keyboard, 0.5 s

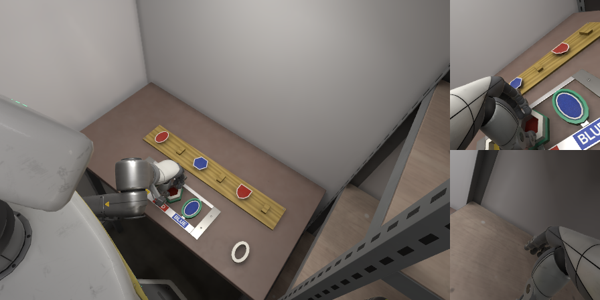R 517 649 133, 0 100 0, 71 0 71, 104, tips 9 -10 133, 25 112 135, 7 113 135, -11 113 131. L -82 830 446, 1 100 0, -61 0 -79, 29, tips 15 -28 133, 25 -73 135, 7 -73 135, -11 -44 71. Camera 869, 8 80 59, 99 -10 0

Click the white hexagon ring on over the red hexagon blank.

L> r12 w1 x4 thumb -1 0 0 index -1 -3 0 middle 0 -2 0 ring 0 0 -2
